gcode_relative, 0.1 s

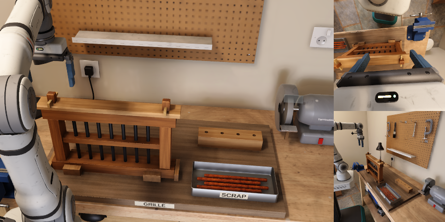R 303 112 452, 0 -1 -100, -23 97 -1, 110. Camera -455 -477 1001, 77 26 -58, 32 -95 1

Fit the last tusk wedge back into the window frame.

M2
